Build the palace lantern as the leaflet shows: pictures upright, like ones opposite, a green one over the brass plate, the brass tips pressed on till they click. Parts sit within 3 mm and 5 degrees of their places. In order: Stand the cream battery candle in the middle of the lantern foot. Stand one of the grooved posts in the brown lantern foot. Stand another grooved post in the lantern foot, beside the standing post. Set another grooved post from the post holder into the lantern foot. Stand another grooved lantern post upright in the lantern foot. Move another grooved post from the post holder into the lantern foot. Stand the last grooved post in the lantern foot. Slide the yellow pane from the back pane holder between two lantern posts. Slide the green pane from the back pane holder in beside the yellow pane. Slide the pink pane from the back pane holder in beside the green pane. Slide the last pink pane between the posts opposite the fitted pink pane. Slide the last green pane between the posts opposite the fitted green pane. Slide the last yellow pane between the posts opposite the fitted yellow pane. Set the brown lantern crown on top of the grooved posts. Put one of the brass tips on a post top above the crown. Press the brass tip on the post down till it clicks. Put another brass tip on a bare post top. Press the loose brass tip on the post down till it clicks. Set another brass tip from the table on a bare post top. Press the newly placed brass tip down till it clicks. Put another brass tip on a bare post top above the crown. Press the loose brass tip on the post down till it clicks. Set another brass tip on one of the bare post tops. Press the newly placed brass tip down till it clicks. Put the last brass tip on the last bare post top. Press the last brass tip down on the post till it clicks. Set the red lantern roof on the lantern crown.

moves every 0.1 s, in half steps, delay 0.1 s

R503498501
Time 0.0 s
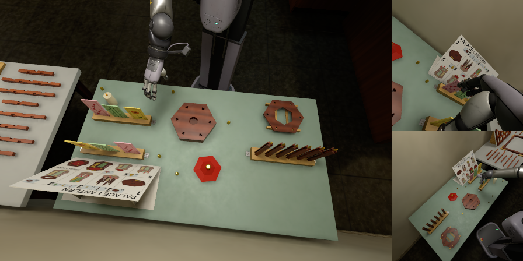C569 R469641349500600500457500410081t513490603i518589604m503590605r489590602e479562437

hold
Ri501500500r500491501
Rm501500500r500464495
Ri502500500m502500500r502447472
Rr502458456
R500500500r502482465
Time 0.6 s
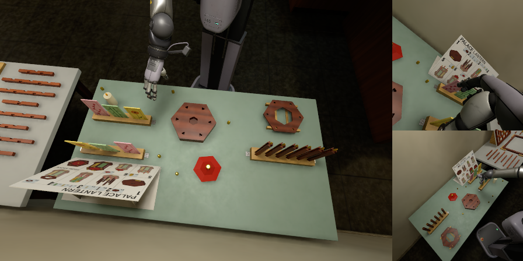C569 R469641349500600500457500410081t513490603i519589604m505590605r490542586e479562437

Rr501497483
Rr500499494
Rr500500495
Re485502502
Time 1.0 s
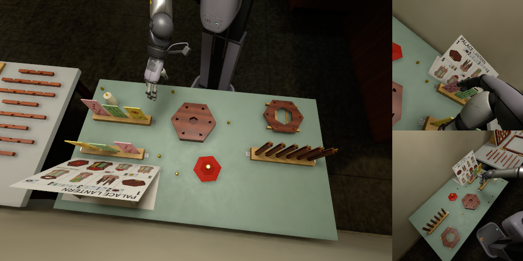C569 R469641349500600500457500410081t513489603i520589604m505590605r492533558e479562436

Re457508504
Re431518506
R501500502e412528506
Re401538504
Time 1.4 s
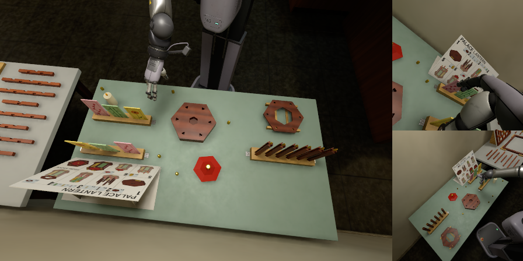C569 R469641349500600501457500410081t513489603i520589604m505590605r491534556e470564437

Re397550502
Re397562499
Re401572497
R500496500e408582492
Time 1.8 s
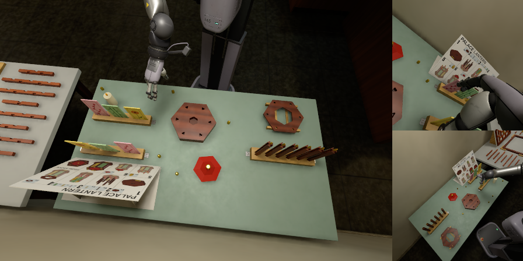C569 R469641349500600500457500410081t513489603i520589604m505590605r491534556e454573437

Re415588490
Re425596486
Re435600484
Re446602482
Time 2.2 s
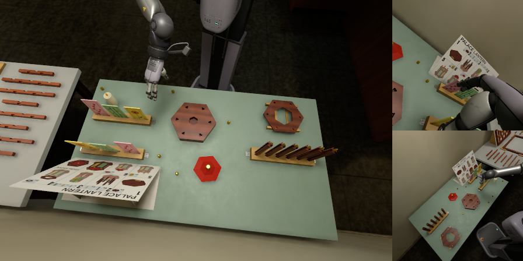C569 R469641349500600500457500410081t513489603i520589604m505590605r491534556e442587435

Re457604480
Re469600477
R500498500
hold
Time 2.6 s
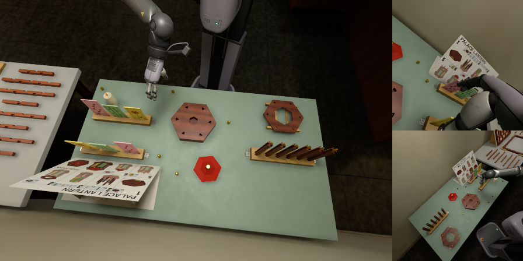C569 R469641349500600500457500410081t513489603i520589604m505590605r491534556e436602432

Re496516498
hold
hold
hold
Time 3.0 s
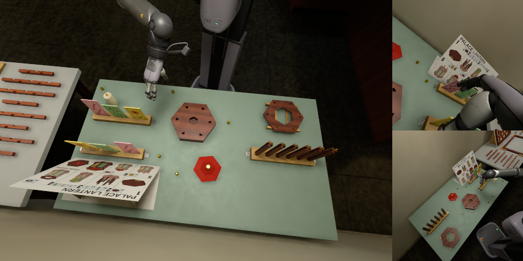C569 R469641349500600500456500410081t513489603i520589604m505590605r491534556e436604432

hold
R493490504500502500500t500507501i500492501m500493500
R478486510500504500500t500512501m500488500
R448500519500508500500t500508501i500494501
R418524528500510500500t500505500i500495500m500495500e465522549
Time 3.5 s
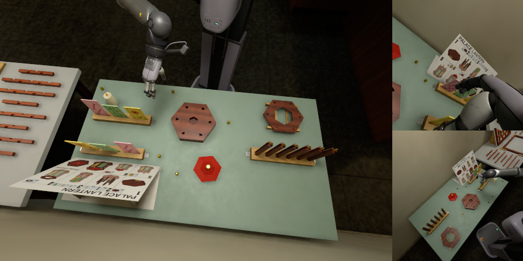C569 R466640350500600500455500411069t513499605i520581605m505579605r491534556e434604434

R393546537500512500500t500506501m500498500e455536564
R379558541500514500500t501523499i499488500m500490499r500500498e454542572
R373562543500516500500t500505500i500499500m500497500r500500499e459540573
R373564543501516502500t500494499i500503500m500502500r500500501e465536572
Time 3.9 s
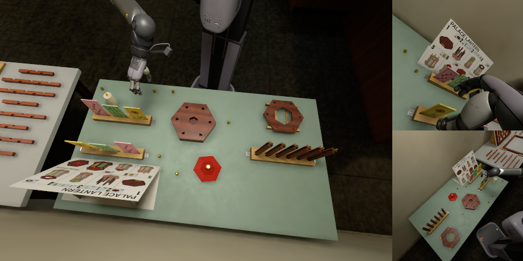C569 R445649356500600500448500415050t513511605i519574606m505573605r491534554e427609444

R373566543501516502500r500500501e470538571
R373566543501516502500
R373566543500516500500
R373564543500516500500
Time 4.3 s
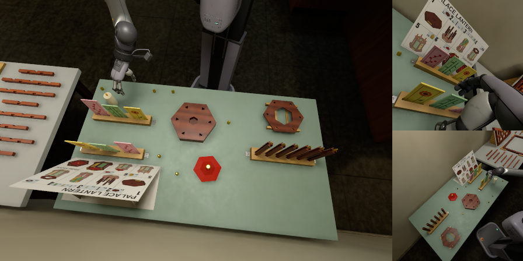C569 R428658362500600500441500419063t513502604i520578606m505577605r491534555e423615455

R373564543498514501500t500499500
R373564543498514501500
R373566543499514503500
R378568542500516500500e496526527
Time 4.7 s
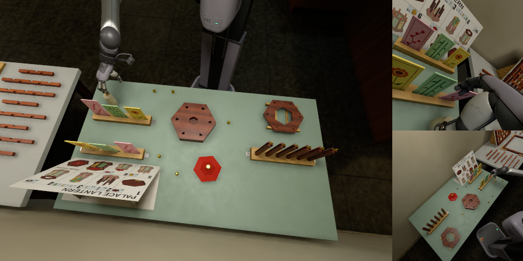C569 R405670369500600500435500424064t513501604i520578606m505577605r491534555e422618462

R393582537501516502500e496530512
R417590529500514500500e500534504
R448586519501512502500
R473570510
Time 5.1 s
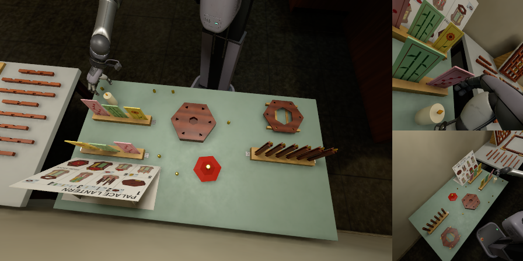C569 R392682374500600500430500429064t513501604i520578606m505577605r491534555e421623463

R490544504
R498522501498502501500
hold
hold
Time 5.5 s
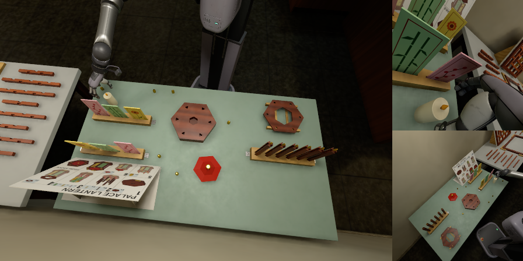C569 R391688374500600500428500430064t513501604i520578606m505577605r491534555e422625462

hold
hold
R503498501
hold
R506496501
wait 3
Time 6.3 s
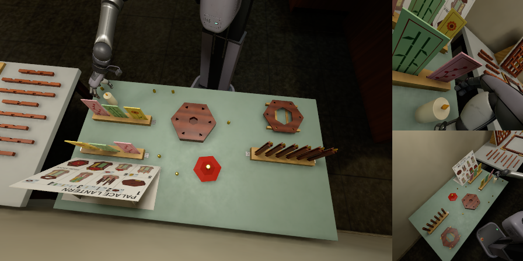C569 R391688374500600500428500430064t513501604i520578606m505577605r491534555e422625463

hold
R500512500t500506500i500496500m500495500
R499528498
R499548498t500506500m500495500
R501556497t500505500i500497500m500495500
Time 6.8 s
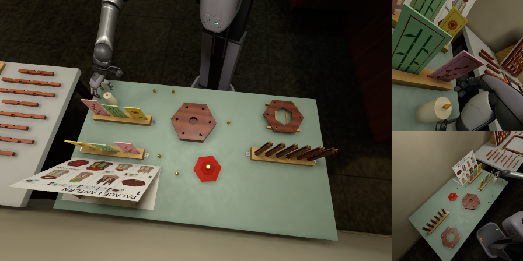C569 R391691374500600500428500430054t513506604i520574606m505572605r491534555e422626462

R502556499t500505500i500496500m500495500
R503550501t500505500m500495500
R502532499t500505500i500496500m500495500
R501518502t500504500i500496500m500495500
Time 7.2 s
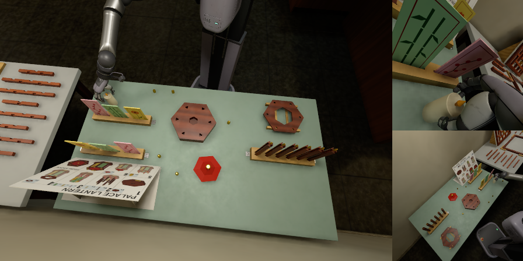C569 R391699374500600500428500430044t513512604i519570606m505566605r491534555e422628459

Rt500504500i500496500m500495500
Rt500504500i500495500m500495500
Rt500499500i500495500m501500500
Ri500494500m500501500
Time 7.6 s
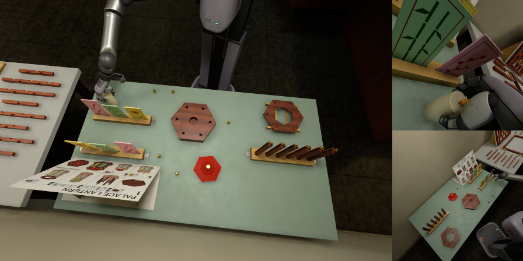C569 R391700374500600500428500430037t513514605i519564606m505563606r491534555e422629459

Ri500494500
R502496499t500501500i500499500m500499500
R502482499t500510499i500497499m500495499r500500499
R507466500t501515498i500495499m500493498r500500497
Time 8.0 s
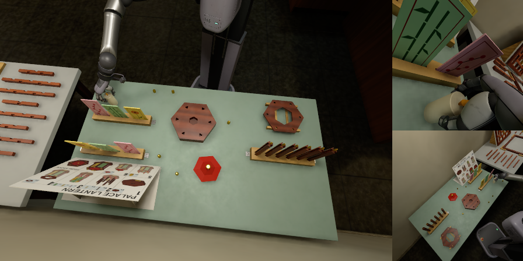C569 R391700374500600500428500430036t513513604i520562606m505562605r491534555e422629459

R529454501500496500500t501510499i500496499m500496499
R556450502500492500500t501511498i499494498m500495498r500500498e496488527
R595458504500486500500t501513497i499493498m500494498r500500498
R625470503500482500500t501516497i499492498m500493498r500500498
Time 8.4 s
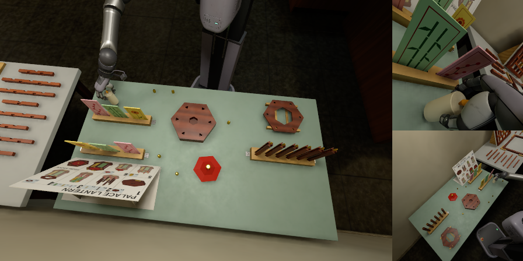C569 R397693374500600500430500428034t513515604i520561605m505562605r491534552e422626463

R645480500501480502500t501518496i499491498m500492498r500500498
R653484495500480500500t502520495i499490498m499491497r500500498
R655486487500480500500r500501498
R654488478502480499500t502520495r500501498e504502465
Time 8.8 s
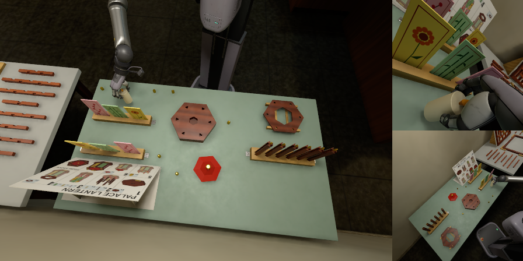C569 R420691373500600500439499421033t513516604i520561605m505562605r491534549e422625464

R650488468502480499500r500501498e507506448
R650488459502480499500e515508427
R647486452500480500500e520502416
R646488447500480500500e528506406
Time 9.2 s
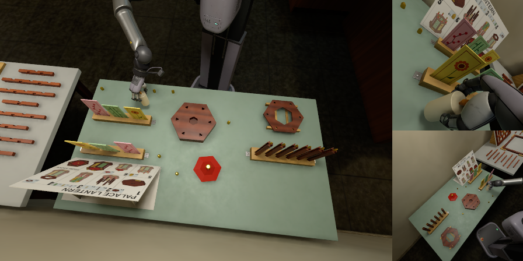C569 R443689368500600500447500415033t513516604i520561605m505562605r491535548e423626454

R647488444500480500500i499489498r500501499
R646488443500480500500
R646488443499480498500
R644486444499480498500e558504401
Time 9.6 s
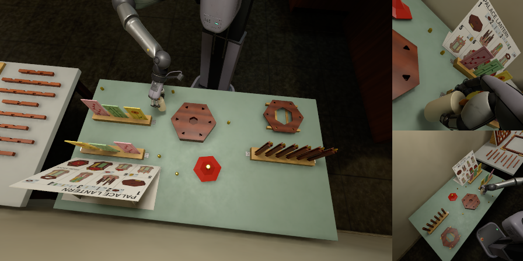C569 R468687357500600500458500409033t513516604i520561605m505562605r491536547e429626438

R644486444500480500500e566508403
R645486445500480500500
R641490446500480500500
R631494450500482500500
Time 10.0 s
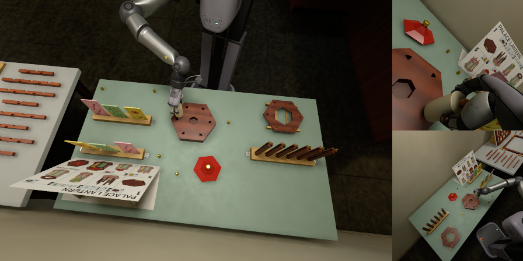C569 R490686348500600501468501405033t513516604i520561605m505562605r491536547e441627422

R598510464500486500500
R562524477
R528526492499494498500e519522488
hold
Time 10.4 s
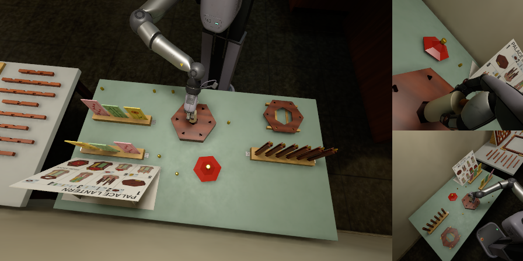C569 R501689345500600501473501404033t513516604i520561605m505562605r491536547e449629415

hold
R501500502498500501500
hold
hold
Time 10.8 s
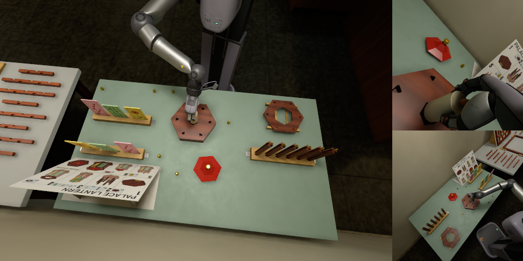C569 R501689345500600500474500404033t513516604i520561605m505562605r491536547e449630415

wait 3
R501500502
R501506502
R502510503501500502500
R502512503
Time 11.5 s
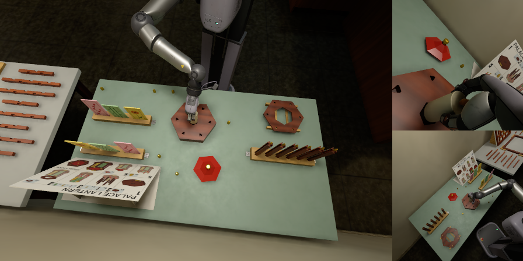C569 R500690345500600500473500404033t513516604i520561605m505562605r491536547e449630415

R502514503
R501514502
R501514502
R501514502
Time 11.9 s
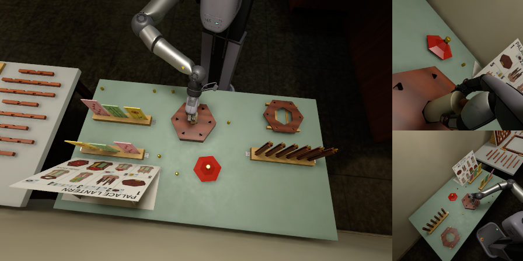C569 R500692345499600500473500404033t513516604i520561605m505562605r491536547e450631415

R501514502
R503514501
R503514501
R503514501
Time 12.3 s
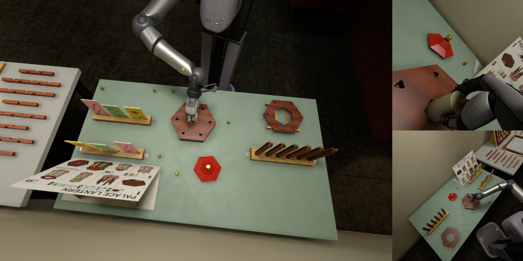C569 R500695345499600500473500404033t513516604i520561605m505562605r491536547e450632415

R501514502
R501512502
R501508502
hold
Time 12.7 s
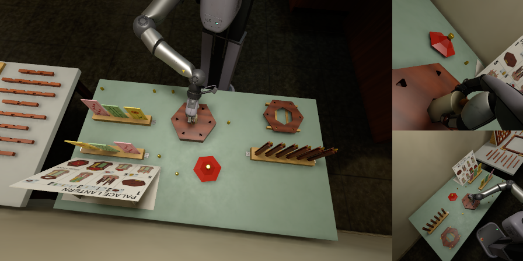C569 R501697345499600500474500404033t513516604i520561605m505562605r491536547e450633415

Ri498489497m501491498
hold
hold
R500498500
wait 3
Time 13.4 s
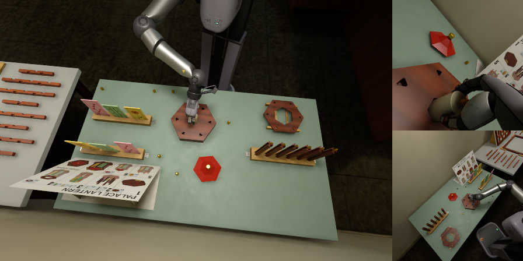C569 R500697345499600500474500404033t513516604i519561605m506562605r491536547e450633415

hold
R503500501
Rt501512498i499493499m500495499
R503498501t500502500i500499500m500499500
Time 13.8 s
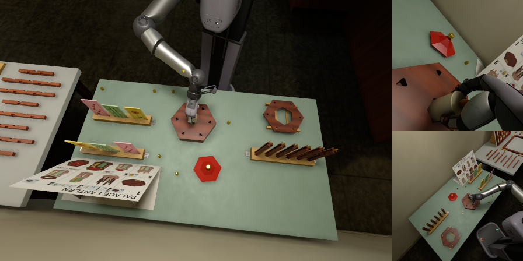C569 R501697345499600500473500404033t513516604i520561605m506562605r491536547e450633415

Rt500499500i500501500m500501500
R500494500t500498500i500502500m500503500
R500488500t500497500i500504500m500504500
R501472502t500495500i500506500m500506500r500499501
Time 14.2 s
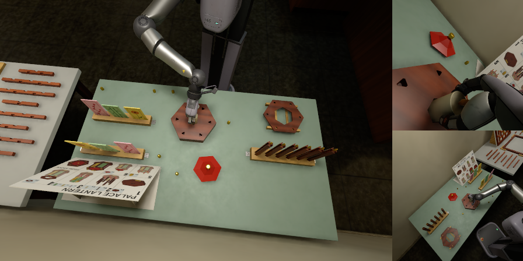C569 R501697345499600500473500404038t513513604i520563605m506564605r491536547e450633415

R501454502t500488500i500513500m500513500r500499504
R503436501t500490500r500499504
R503422501499504498500r500499505
R501412502498514494500i500503500r500499505e490464504
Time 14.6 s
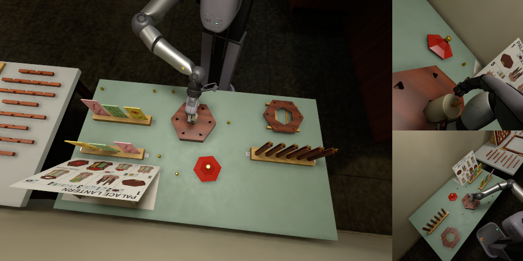C569 R500690345499600500473500404061t513502605i520576605m506576605r491535550e449628415

R499406503497524488500e492466503
R499402503494534483500e493468504
R502400496493538481500r500500501e497468502
R509404485490540480500e509472492
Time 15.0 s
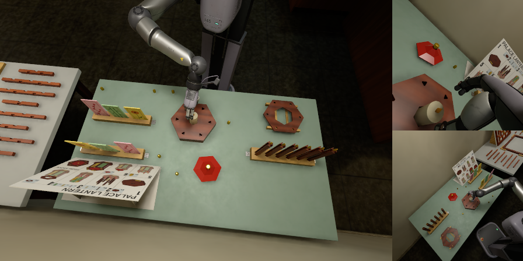C569 R500673345507600497459500409064t513501604i520578605m506578605r492534555e448623415

R514424477491536482500
R515456476491530487500
R512486481495522492500
hold
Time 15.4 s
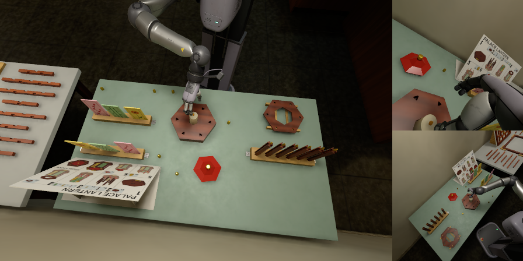C569 R503664341514599491443500418064t513501604i520578605m506578605r492534555e451620413

hold
hold
hold
hold
Rt500499500i500501500m499497500
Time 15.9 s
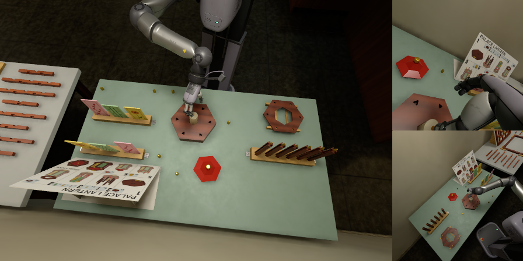C569 R503665340515598490441500419064t513501604i520578605m506578605r492534555e451621413

Rt500496500i498505500m498485495
Rt500492500i495509500m499465479
Rt500491499i494509498m500465464
Rt500493499i498506499m499478465
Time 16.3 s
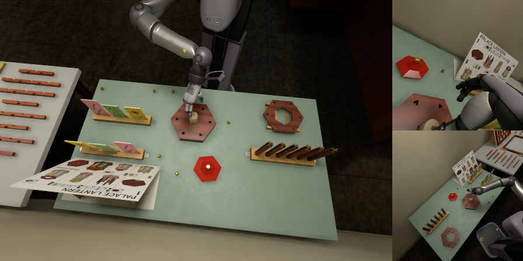C569 R503665340515598490441500419059t513492604i515587604m504540577r492534555e451621413

Ri498503499m500493482
Ri498501500m501498492
hold
hold
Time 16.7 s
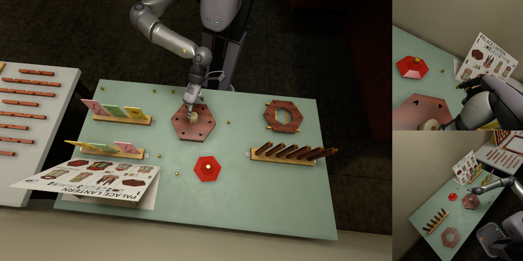C569 R503665340515598490441500419061t513490603i513589604m505536563r492534555e451621413

Rm500500499
hold
B499505503
B498515508
B496526514
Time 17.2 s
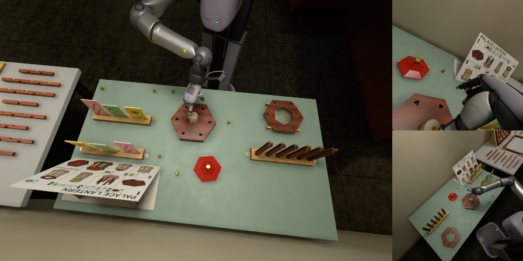C569 R505665340515598490442500418061t513490603i513589604m505536563r492534555e454621411

B494537520
B492546526
B491554530
B489560534
